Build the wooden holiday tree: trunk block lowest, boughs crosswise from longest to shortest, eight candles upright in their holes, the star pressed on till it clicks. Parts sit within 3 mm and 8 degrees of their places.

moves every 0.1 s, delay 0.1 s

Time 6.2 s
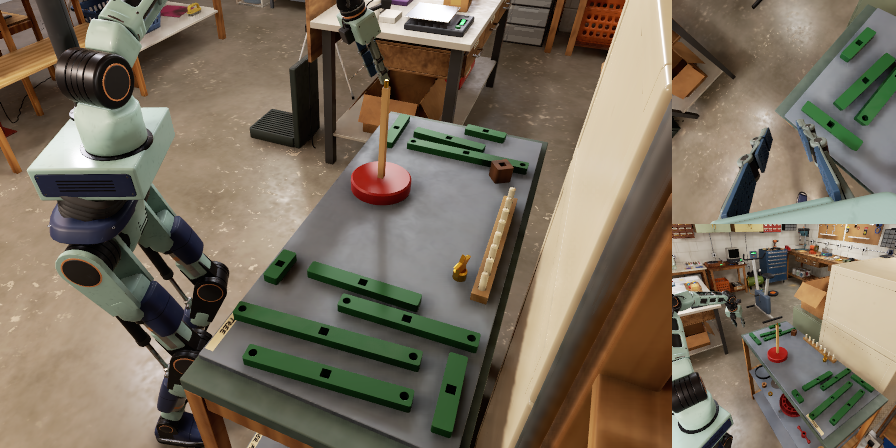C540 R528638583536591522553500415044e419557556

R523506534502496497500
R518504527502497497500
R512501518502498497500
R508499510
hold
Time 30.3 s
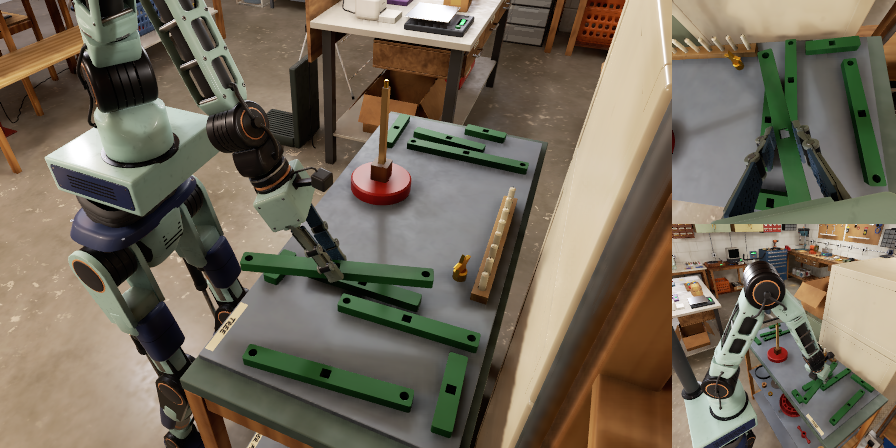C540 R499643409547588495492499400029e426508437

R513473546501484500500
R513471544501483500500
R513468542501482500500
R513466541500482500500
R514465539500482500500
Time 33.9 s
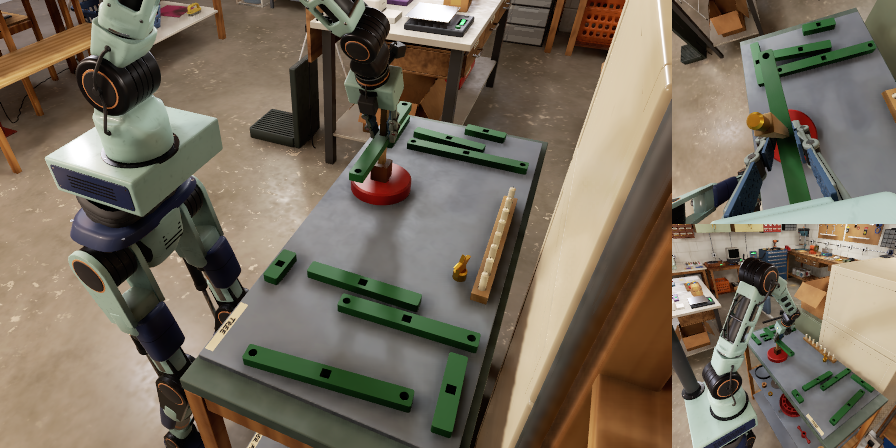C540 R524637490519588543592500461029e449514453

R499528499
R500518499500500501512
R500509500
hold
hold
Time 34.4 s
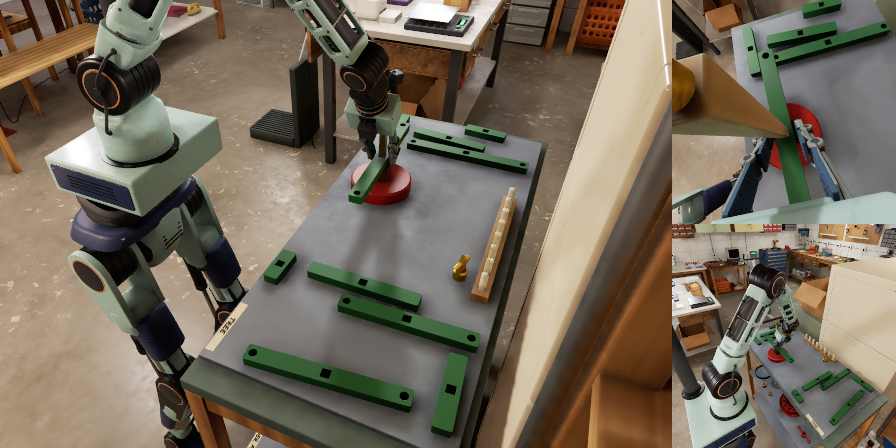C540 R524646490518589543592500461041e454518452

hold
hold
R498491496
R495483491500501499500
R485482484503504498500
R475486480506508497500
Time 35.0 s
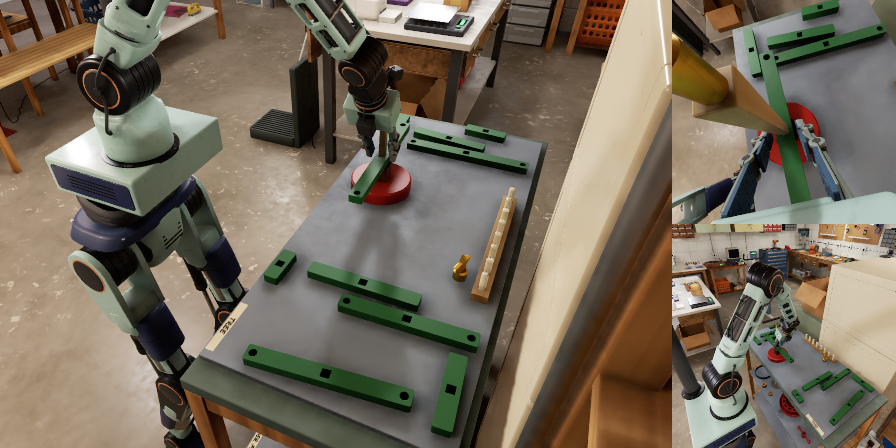C540 R523641488520588543591499460041e448514451

R470491480508512496500
R470495484509515495492
R477496497506516496500e472491489
R487495512503517498500
R496494526501517500500
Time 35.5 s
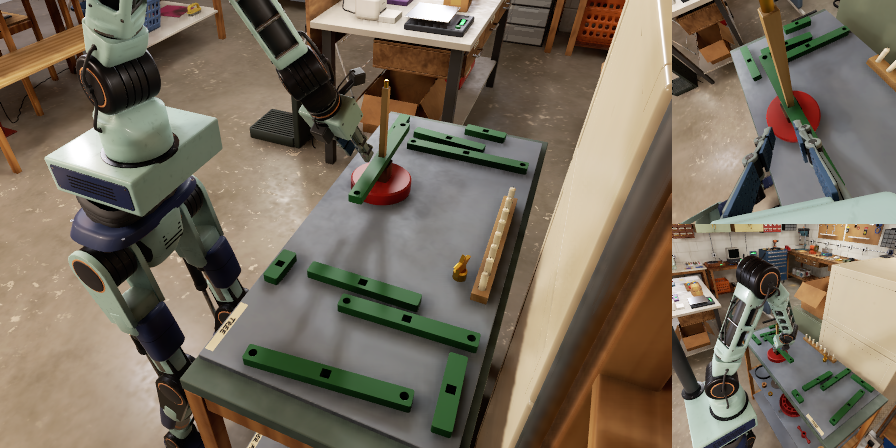C540 R508637481538580546578499437033e432507445

R502493534500517502500
R507492538498517503500
R510492541498516503500
R510493538498514503500
R510495532499512502500
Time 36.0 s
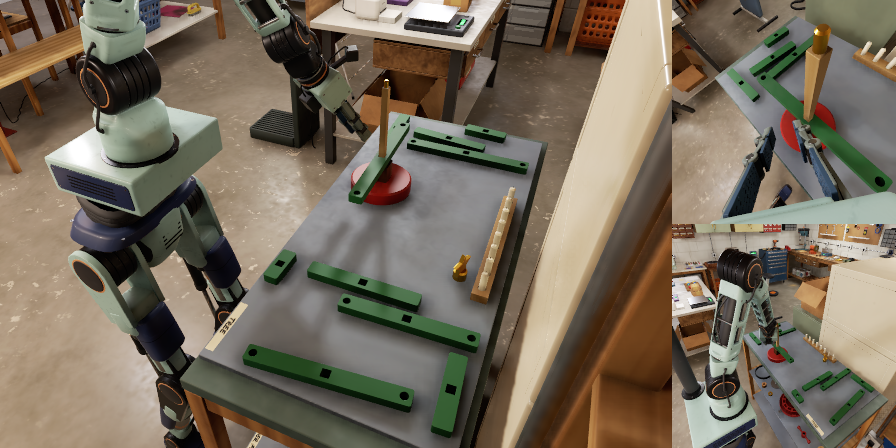C540 R511633501547583530555500416033e430505459

R510495528499511502500
R514495531499512502500
R520497533499514503500
R526499533499516503500
R530502529499517503500
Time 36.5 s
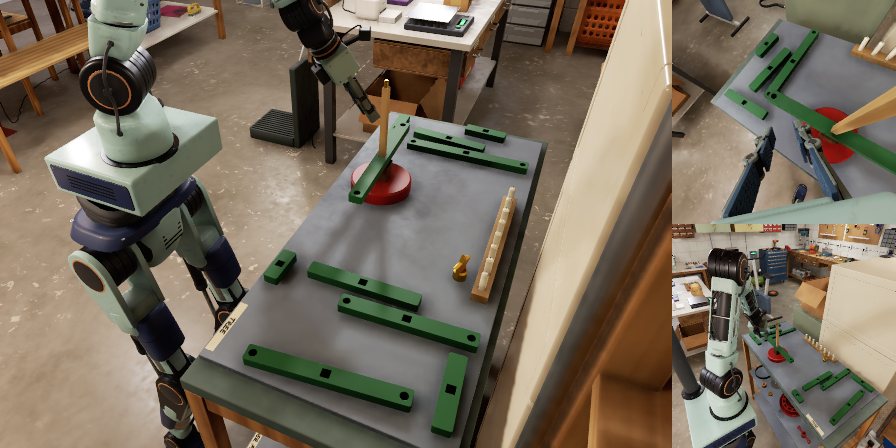C540 R519631518548586517533500406033e438508473

R534505524499518502500
R538508518500518502500
R542512511500517501500
R546515504500517500500
R548517500500517499500
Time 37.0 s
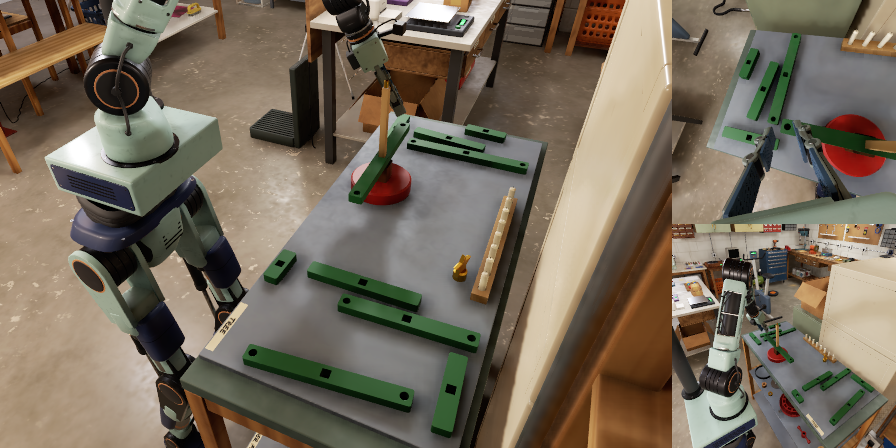C540 R539636528547589499500499400033e457521484

R550519496500517499500
R550520493500516499500
R549521493501515498500
R544521494501514498500
R536519495500511499500
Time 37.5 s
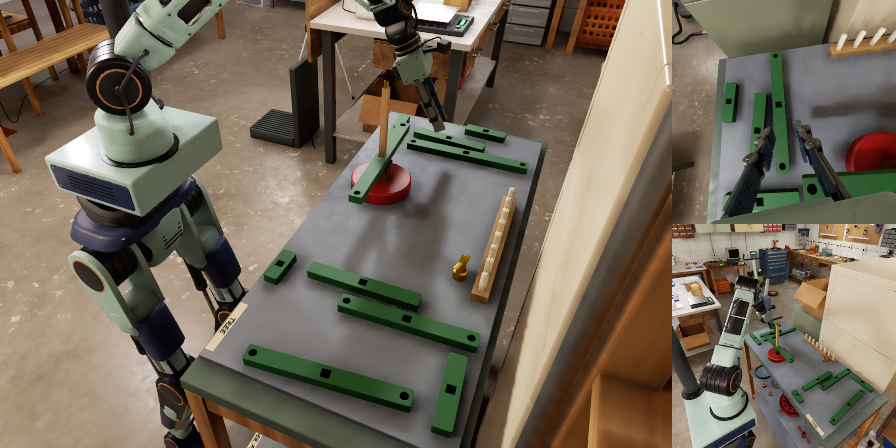C540 R565646526544589485469499405033e474542492

R527516495500508499500
R518512496500504498500
R510508498500502498500
hold
hold
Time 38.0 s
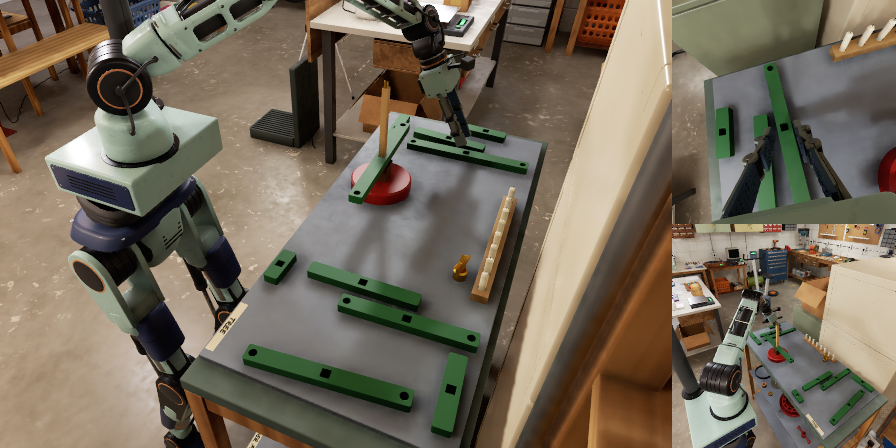C540 R575653524543588480459499409033e479553495

hold
hold
hold
R504507498
R508514497
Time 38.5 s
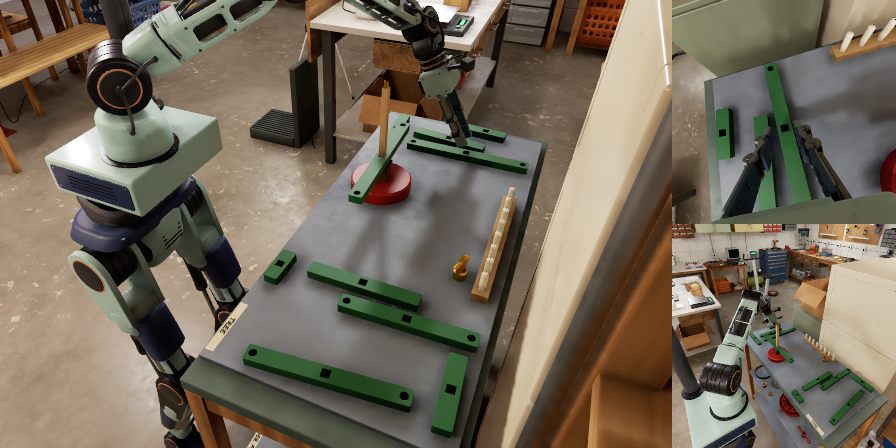C540 R576654524543588480459500409033e479554495

R508519497
R505519498
R502516499
R501512500
R500505500
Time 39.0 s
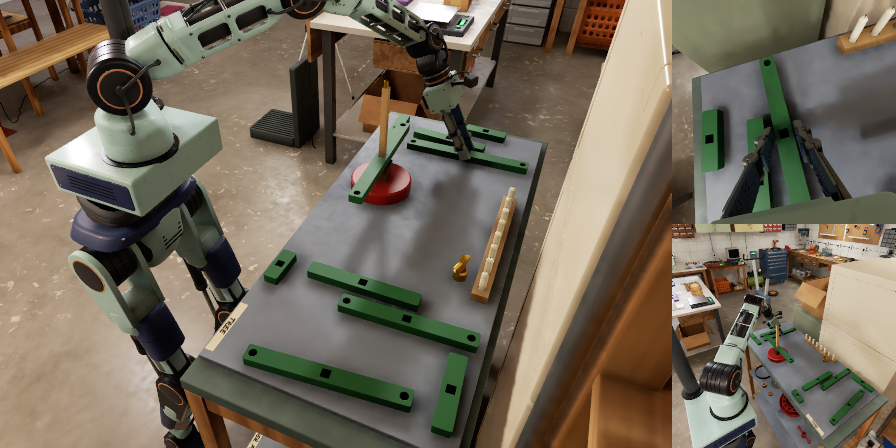C540 R578663523543588480459499409033e482561496

R500502500
R500500500
R500500500500499500487
hold
R500500500500500500500
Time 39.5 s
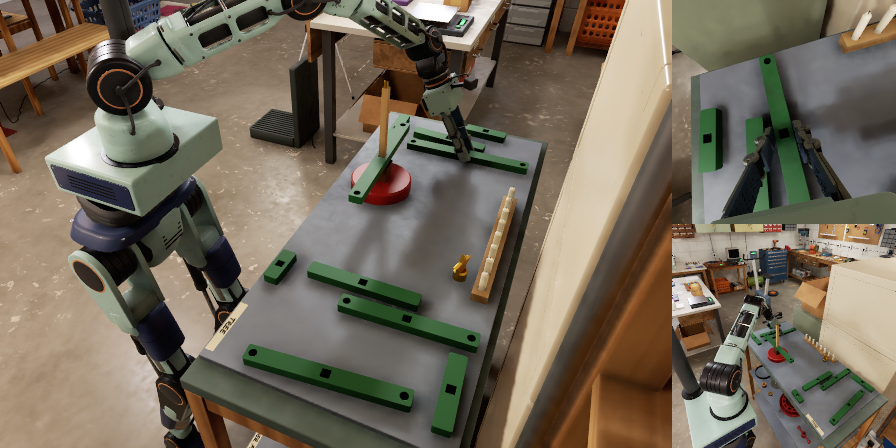C540 R578664523543588480460500408029e482561496

hold
R500499500
R500492500
R499483500
R496472500500501500500
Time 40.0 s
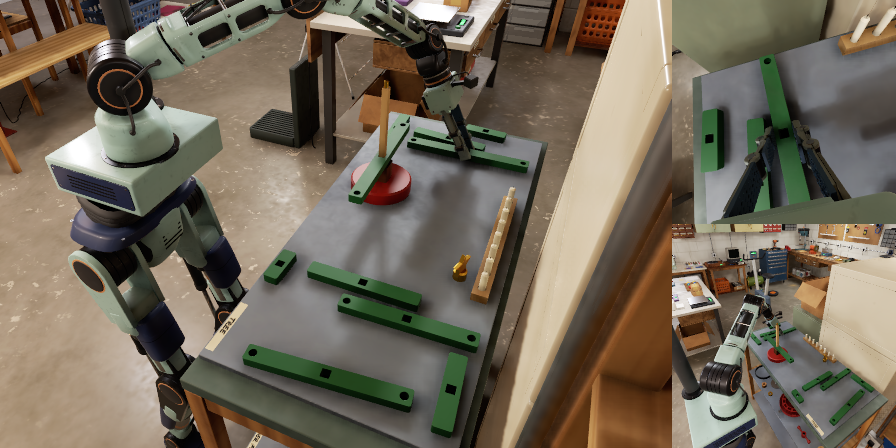C540 R578660523543588480459500409029e481559496

R492463500500503500500
R486456500500504500500
R482452499500505501500
R479451495499504501500
R477454491499503501500
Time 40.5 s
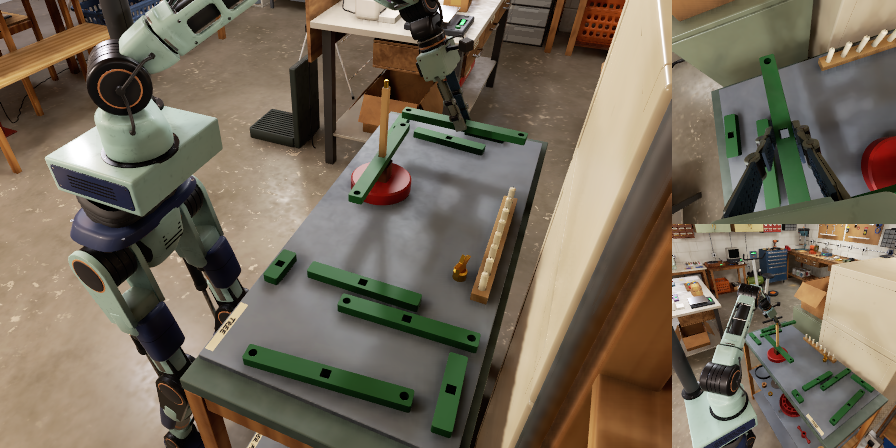C540 R570637522542588478454500411029e473542494

R476454487e477463483
R476454484500500500500
R475455481500499501500
R474458480500499501500
R471460479500498501500
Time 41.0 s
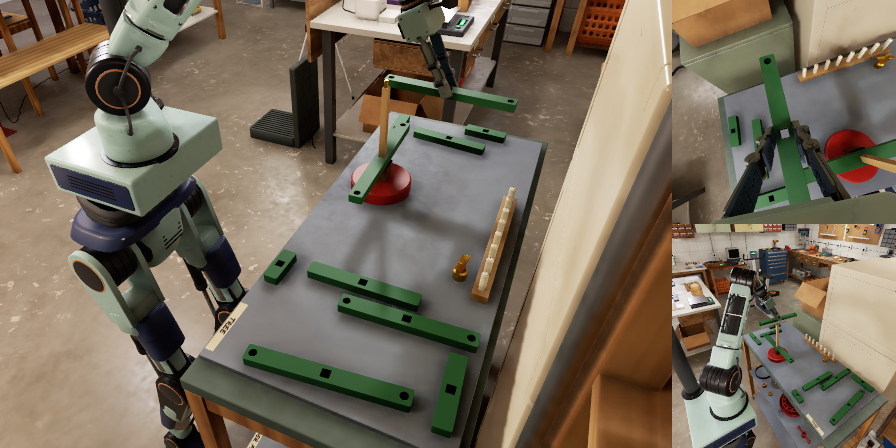C540 R557613514543588478454500411029e458522484

R468463477
R465467476499498501500
R462472476499498501500
R459479475500498501500
R459484475500498501500
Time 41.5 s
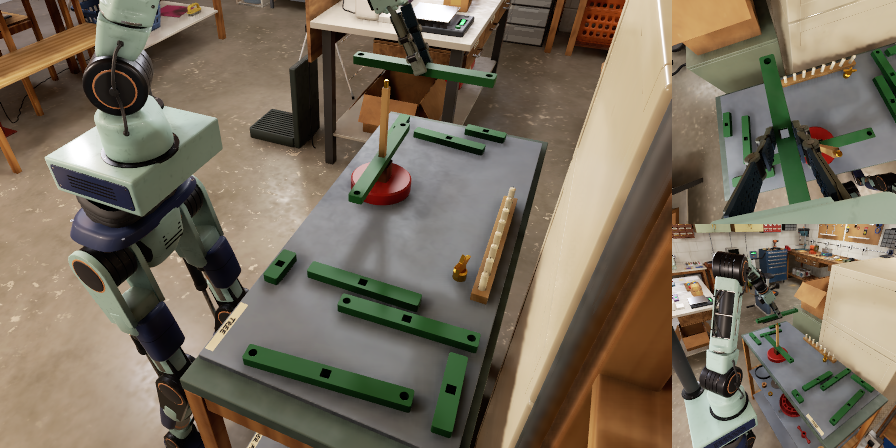C540 R537596501544588480458500409029e435506473

R463490477499498501500
R469495482
R480501488500499501500
R489505493
R495504496
